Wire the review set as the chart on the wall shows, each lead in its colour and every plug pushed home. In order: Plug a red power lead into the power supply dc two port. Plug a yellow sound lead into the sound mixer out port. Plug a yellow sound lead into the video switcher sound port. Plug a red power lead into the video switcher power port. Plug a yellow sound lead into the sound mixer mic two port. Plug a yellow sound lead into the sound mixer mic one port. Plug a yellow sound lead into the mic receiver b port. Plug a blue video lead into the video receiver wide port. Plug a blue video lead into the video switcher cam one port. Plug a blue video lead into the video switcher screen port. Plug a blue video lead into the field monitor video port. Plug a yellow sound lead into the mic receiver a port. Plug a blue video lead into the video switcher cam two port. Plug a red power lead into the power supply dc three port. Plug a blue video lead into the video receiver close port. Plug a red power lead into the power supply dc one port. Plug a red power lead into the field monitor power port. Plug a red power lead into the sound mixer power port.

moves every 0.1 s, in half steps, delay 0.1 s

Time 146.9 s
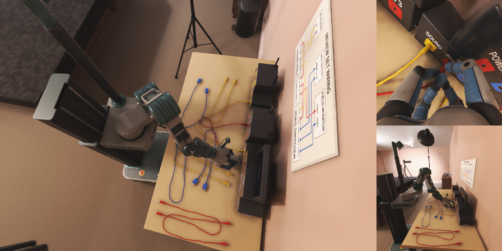C567 R539760302572568486482500402000t500489658i531500658m500507655r510500640e466653330

Rt500508496m500490493
Rt500512494m500487492
Rt500516491m500487492
Rt500518489
Rt500519487r496500503
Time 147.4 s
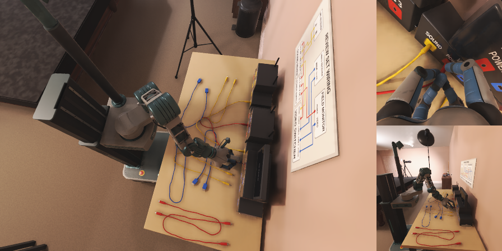C567 R539760302572568486482500402000t500492657i531500658m500508655r510500640e466653330

Rt500519486r493500507
Rt500515488m500489493r488500510
Rt500498502r494500506
Rr489500510
Rt500498502r487500510
